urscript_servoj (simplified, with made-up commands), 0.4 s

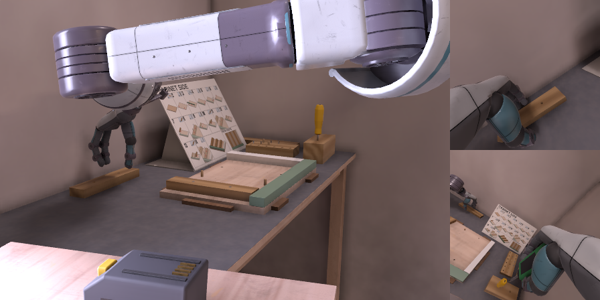R joints 146 66 -104 94 105 -69 0, 731 -388 1314, -1 0 -100, 88 47 0, 35, tips 7 27 151, 30 78 153, 7 87 155. L joints 101 49 -90 89 47 -70 77, 856 321 928, -1 0 -100, -89 -46 1, 63, tips 21 -16 153, 30 -100 155, 6 -100 155. Torso joints 485. Base. Camera -450 855 1259, 80 -56 -21, -57 -82 0
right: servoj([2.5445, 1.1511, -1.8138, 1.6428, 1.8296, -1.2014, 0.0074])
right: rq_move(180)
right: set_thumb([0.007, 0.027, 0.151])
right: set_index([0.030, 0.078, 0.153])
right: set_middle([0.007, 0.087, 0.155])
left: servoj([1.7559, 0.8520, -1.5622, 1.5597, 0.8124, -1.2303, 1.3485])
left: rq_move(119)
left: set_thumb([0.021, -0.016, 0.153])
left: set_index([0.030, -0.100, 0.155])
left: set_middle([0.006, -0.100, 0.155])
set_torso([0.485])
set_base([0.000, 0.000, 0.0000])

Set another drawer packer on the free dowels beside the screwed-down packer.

right: servoj([2.5460, 1.1511, -1.8132, 1.6432, 1.8295, -1.2030, 0.0080])
right: rq_move(211)
right: set_thumb([0.014, 0.061, 0.143])
right: set_index([0.030, 0.060, 0.147])
right: set_middle([0.007, 0.072, 0.149])
left: servoj([1.7334, 0.8384, -1.5632, 1.5314, 0.7774, -1.2233, 1.3789])
left: rq_move(118)
left: set_thumb([0.022, -0.016, 0.153])
left: set_index([0.030, -0.101, 0.155])
set_base([0.000, 0.000, 0.0001])
